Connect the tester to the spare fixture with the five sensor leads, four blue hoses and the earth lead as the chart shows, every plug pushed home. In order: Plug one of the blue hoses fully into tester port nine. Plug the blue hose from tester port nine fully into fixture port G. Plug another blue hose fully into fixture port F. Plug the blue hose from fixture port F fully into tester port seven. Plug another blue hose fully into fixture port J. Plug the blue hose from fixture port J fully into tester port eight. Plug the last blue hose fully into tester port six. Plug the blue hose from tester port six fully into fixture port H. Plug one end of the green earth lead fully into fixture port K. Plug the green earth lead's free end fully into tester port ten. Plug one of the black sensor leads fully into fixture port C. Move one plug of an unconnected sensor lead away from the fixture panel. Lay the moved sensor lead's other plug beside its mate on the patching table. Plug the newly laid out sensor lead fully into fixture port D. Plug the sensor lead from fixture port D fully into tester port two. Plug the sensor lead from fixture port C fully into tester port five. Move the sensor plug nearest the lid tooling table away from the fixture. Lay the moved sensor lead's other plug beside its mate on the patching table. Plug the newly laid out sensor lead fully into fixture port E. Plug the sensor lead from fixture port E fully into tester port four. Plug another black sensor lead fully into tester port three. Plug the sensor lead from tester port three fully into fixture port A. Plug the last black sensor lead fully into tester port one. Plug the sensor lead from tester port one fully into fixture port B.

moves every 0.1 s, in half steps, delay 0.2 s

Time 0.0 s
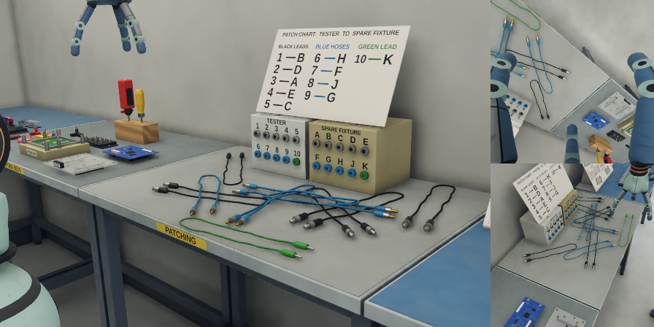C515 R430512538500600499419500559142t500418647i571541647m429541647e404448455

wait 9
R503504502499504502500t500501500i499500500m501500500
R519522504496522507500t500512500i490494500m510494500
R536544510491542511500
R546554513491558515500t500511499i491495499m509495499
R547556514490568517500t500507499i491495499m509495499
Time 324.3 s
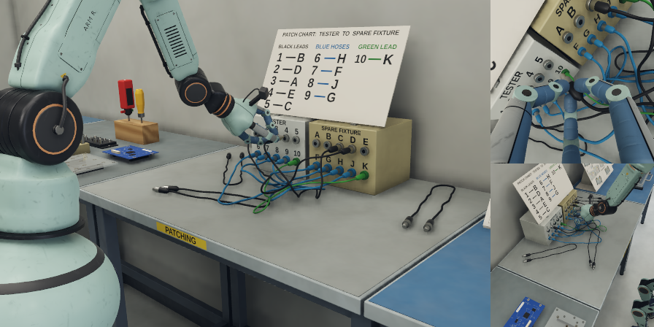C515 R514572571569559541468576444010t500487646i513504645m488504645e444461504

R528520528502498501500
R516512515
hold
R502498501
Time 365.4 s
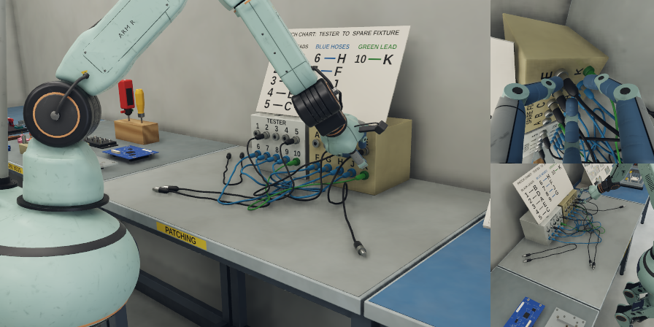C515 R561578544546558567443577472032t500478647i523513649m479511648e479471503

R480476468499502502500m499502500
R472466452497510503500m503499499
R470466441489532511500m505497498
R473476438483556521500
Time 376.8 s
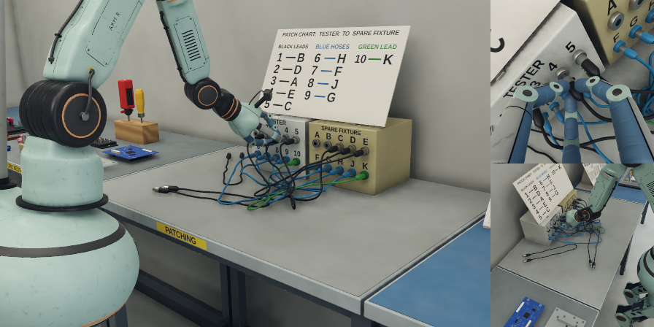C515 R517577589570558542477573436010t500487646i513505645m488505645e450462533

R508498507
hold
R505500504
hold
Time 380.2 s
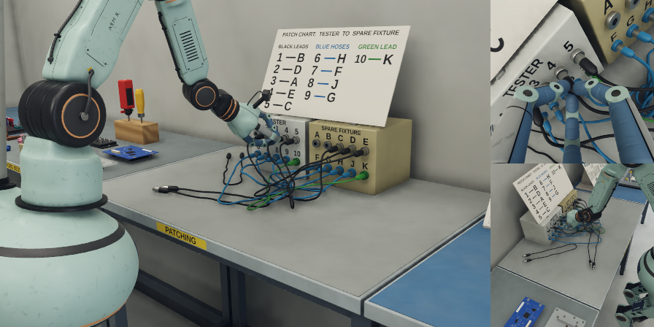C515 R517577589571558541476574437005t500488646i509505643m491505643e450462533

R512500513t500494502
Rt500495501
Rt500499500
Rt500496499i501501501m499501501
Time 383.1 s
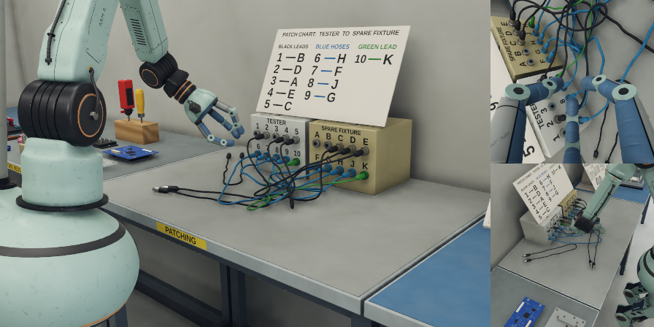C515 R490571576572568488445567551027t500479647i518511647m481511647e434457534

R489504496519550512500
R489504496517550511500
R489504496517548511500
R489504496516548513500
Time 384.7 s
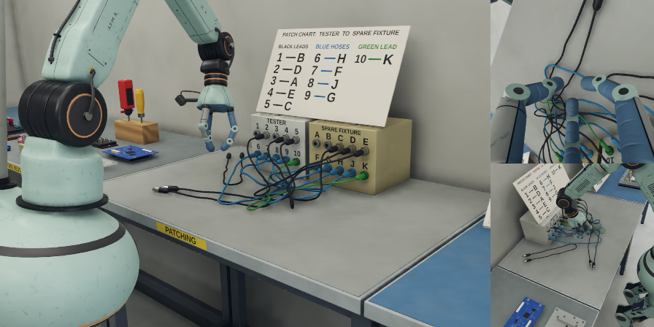C515 R478576571492594466554533577027t500479647i518511647m481511647e446462535

R490510494502550522500
R490510494502548522500
R490510492502548522500
R488512491499548523500
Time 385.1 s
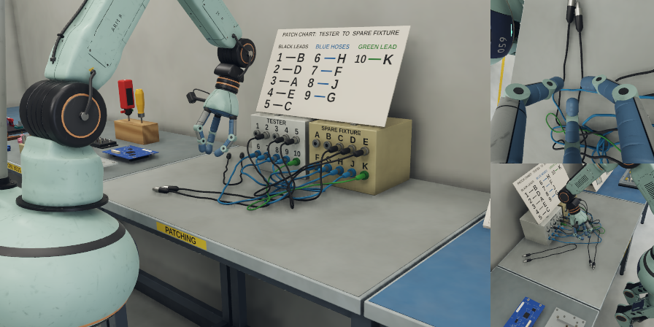C515 R475578570466591476574541553027t500479647i518511647m481511647e453464534

R488512493499546525500
R489514496498546527500
R490516494496546526500
R488516493495546528500
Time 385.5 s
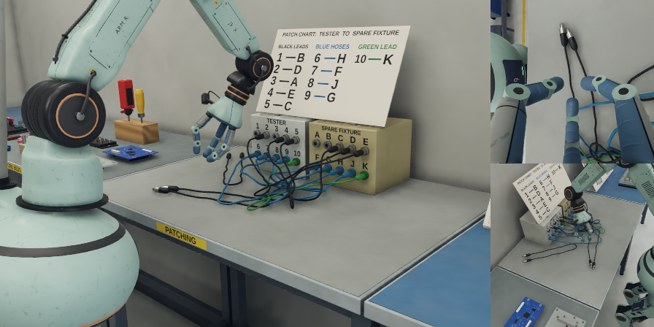C515 R472580569445583493580555524027t500479647i518511647m481511647e459467532

R485518494495544528500
R484520496495540528500
R484524498494534526500
R482528502496520516500
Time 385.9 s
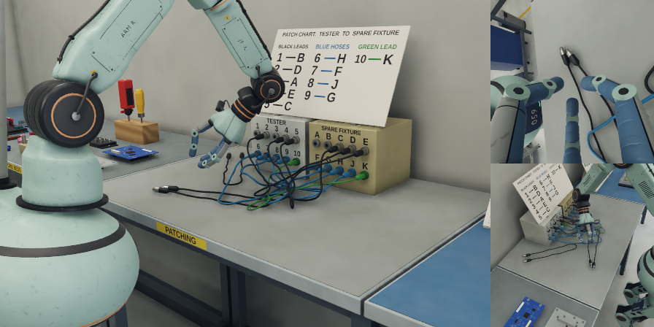C515 R468583568430570512570571495027t500479647i518511647m481511647e467471530

R481528503
R488518502
hold
hold
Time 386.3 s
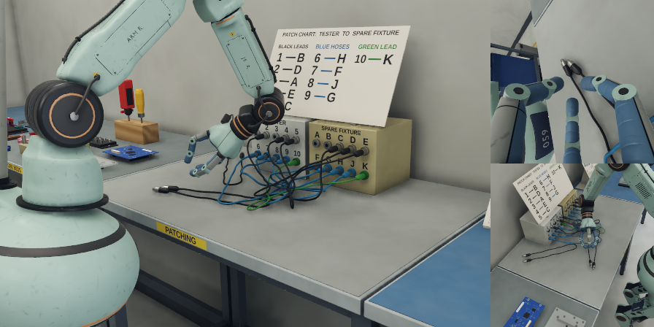C515 R464588568424561522559579482027t500479647i518511647m481511647e472476531

hold
R479508509i499500500m501499500
R459518516
R449526521
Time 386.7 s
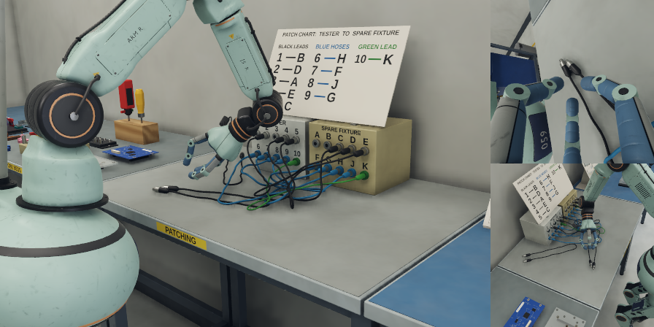C515 R463589569424562522559579483027t500479647i518511647m481511647e472476531

R451530521
R462530515
R477530510
R489532506
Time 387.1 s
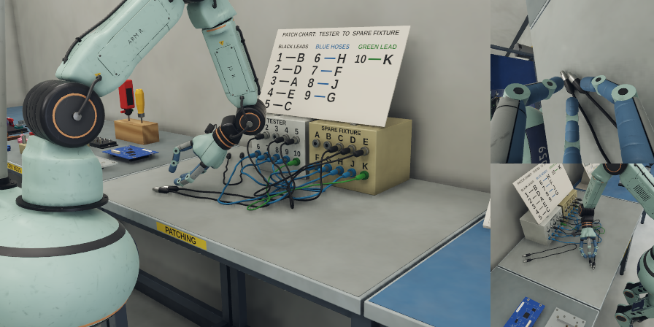C515 R453595573424562521559579483025t500479647i518511647m482510647e470478536

R497532503
R498522499500498500500
Rm500504500
Ri501505501m500507501
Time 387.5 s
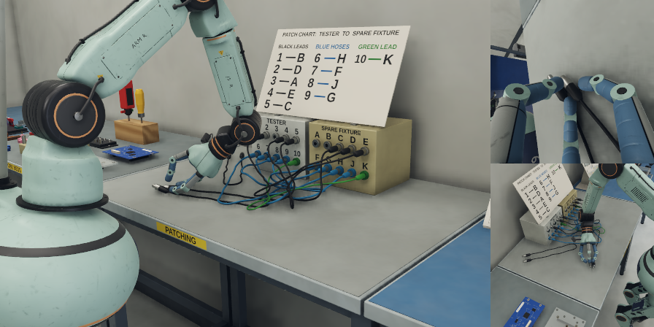C515 R451601574424562521559579483023t500479647i517506646m482505646e472482540

Ri501506502m499509502
R496504500i501507502m499510502
R496498499i502508502m499511502
R497492497i501509502m499511502
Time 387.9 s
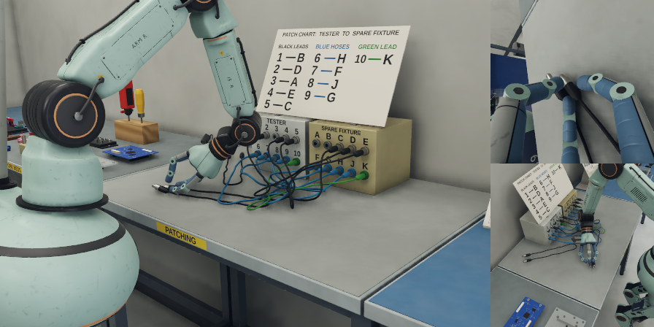C515 R451601574424562521559579483022t500479647i518505645m483505645e472482540

R499498497i501508502m498511502
R503506499i500506501
R503508499
R503508499m497508502
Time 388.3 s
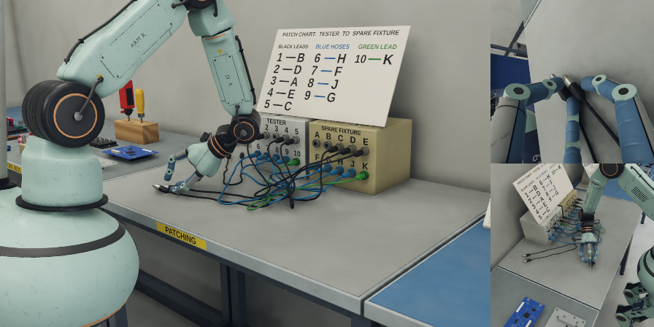C515 R450600574424562521559579483025t500479647i518510647m484510646e471481539

Ri500507501
hold
Rt500509500i500502500m508497501
Ri490496501m519490489
Ri484493495m520491489
Rm519491488
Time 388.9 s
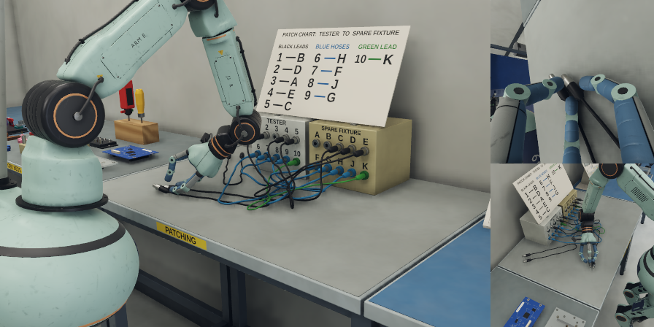C515 R451601573424562521559579483022t500480647i518508646m484508647e472482539

Rt500502500m520495486
Rt500503499m521497486
Rt500505499m520498487
Rt500506498i485497493
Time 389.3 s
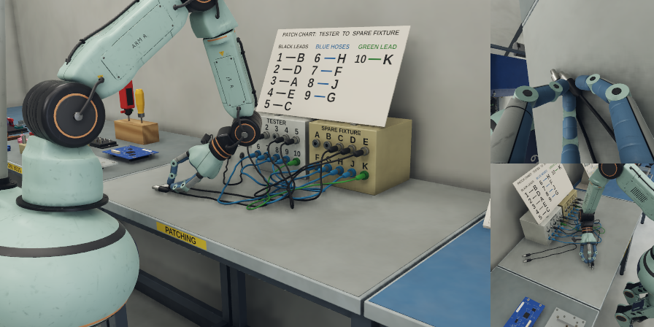C515 R451601573424562521559579483009t500487647i516504647m492500643e472482540

Rt500506497
hold
hold
hold
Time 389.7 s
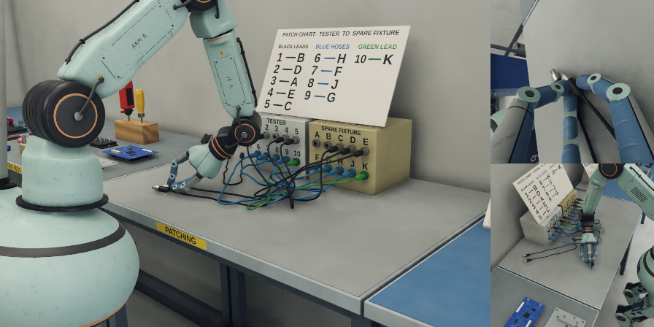C515 R451601573424562521559579483008t500489647i517504647m493501642e472482540

R500494500t500491500i500504499m497506502
R500488500t500487500i501506499m486512505
R500488500t500486501i501506499m483514506
R500492500t500495500i500505499m485512504
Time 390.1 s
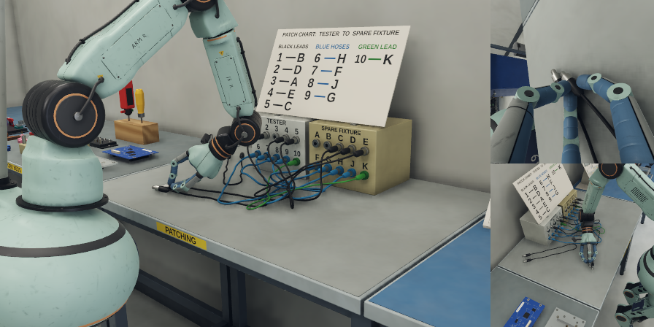C515 R451601573424562521559579483009t500488646i518506647m493501642e472482539

Rt500501500i500502500m494504501
Ri500499500
R500506500m501499500
R500512500m502499500
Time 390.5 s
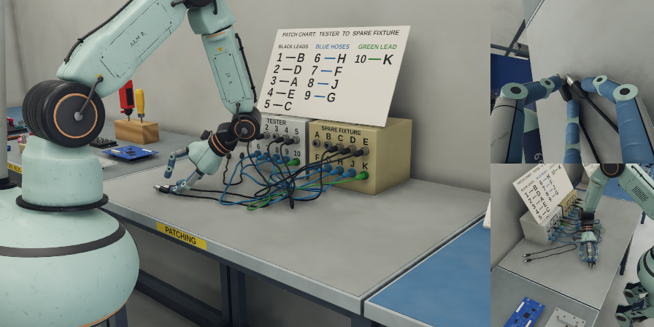C515 R451599573424562521559579483031t500477646i518512646m477514648e471480539

R500516500m503499500
R500516500m503500500
R497512501m503503500
Ri500504501
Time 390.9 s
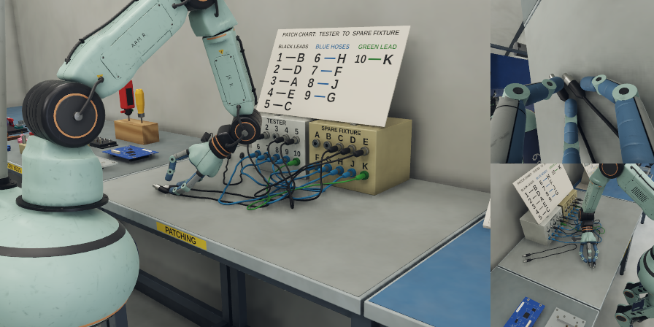C515 R451601573424562521559579483027t500479646i518509646m479509647e472482539

Rm503507501
Ri500506502m503508501
Rt500509500i498503501m511499500
Ri497502501m521494489
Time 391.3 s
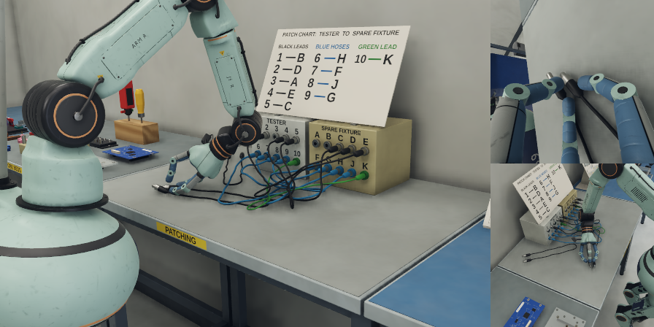C515 R451601573424562520559579483025t500479646i518506645m480506646e472482539

Ri483494494m521494489
Rt500503500i479495488m520493487
Rt500503500i477498488m520496486
Rt500505499m521498486
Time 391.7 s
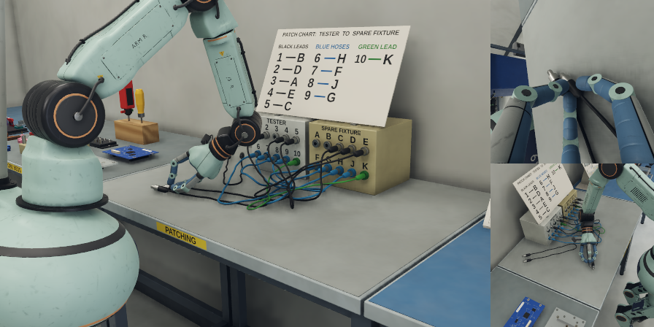C515 R451602573424562521559579483010t500487647i516504645m491501642e472482540

Rt500507499i480499490m522499486
R500502500t500508498i480498490m522498486
Rt500509497
Rt500509495
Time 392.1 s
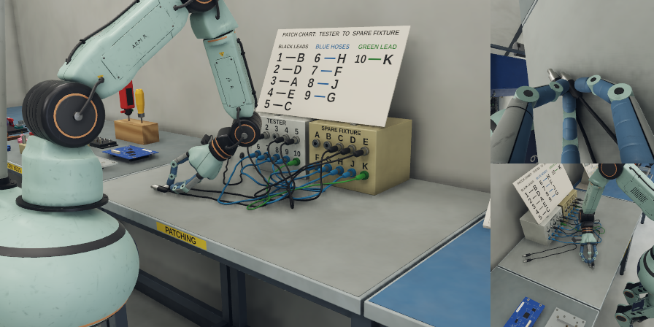C515 R451602573424561521559579483009t500487648i514504644m490501642e472483540

hold
hold
hold
R500486500
R500468500
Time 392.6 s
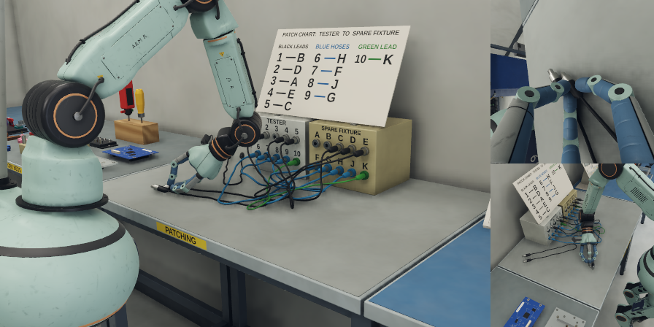C515 R451602573424561521559579483008t500489647i514505644m491502643e472483540

R503452499t500498501
R505448498t500495501
R503466499t500494502
Rt500495501
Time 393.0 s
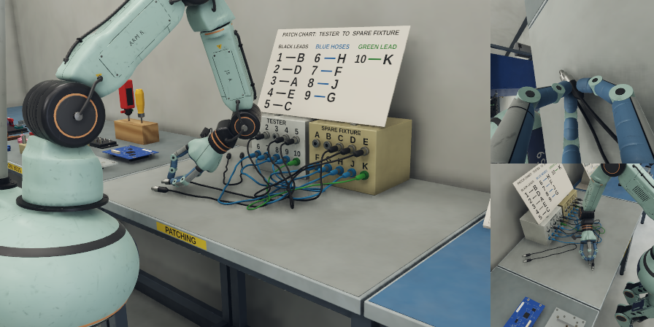C515 R451596573424562521559579483007t500490646i514507645m491503643e469478537

Ri480495489
Rt500501499m521498486
R500504504
R503520525
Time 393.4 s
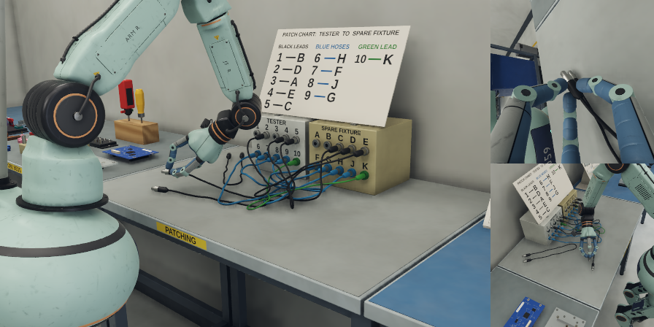C515 R451591573424562521559579483011t500484648i514506645m491501642e467475536

R505538543
R504544534
R501538513
R500522500
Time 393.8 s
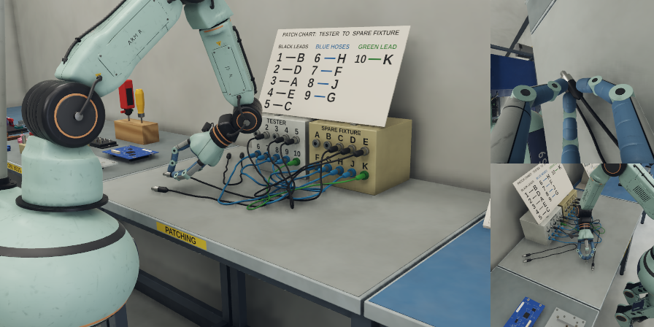C515 R452596578424562520559579483010t500485647i514506644m491501642e469479539

R501508498
hold
hold
R500496500t500503500i485495493m514496491
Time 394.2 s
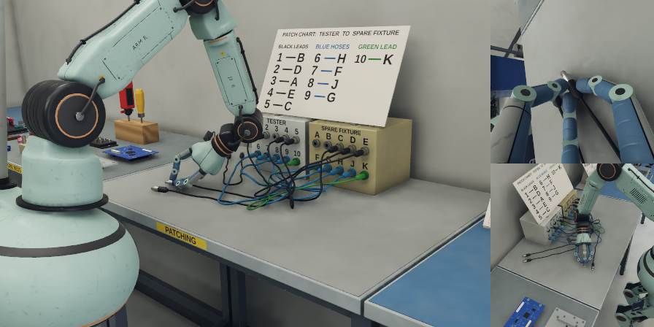C515 R452601580424561521559579483010t500485647i514506644m491501642e471484542

R500494500t500501500i495499498m506500497
R498492499t500499500i501501500m499501500
R501488498t500496499i503502500m498503500
R515478495t500495500i503502500m497503501
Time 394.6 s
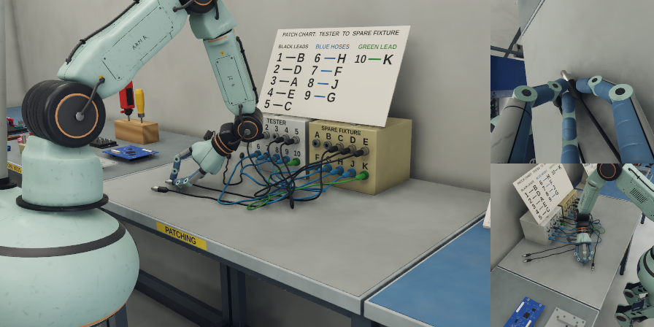C515 R452600580424562521559579483010t500485647i514506645m490499642e471483542

R530470490t500496500i502501500m498502500
R541462488t500496500m498502501
R546460488i500501501m497505503
R529474492m496506504
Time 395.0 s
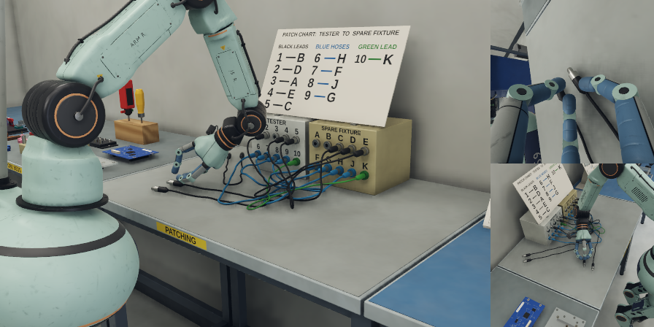C515 R455596579424562521559579483018t500481647i518508645m488502642e470480539

R510492497i500501501m496506503
Ri500501501m497504502
hold
R497502501500502500500t500502499m500501500
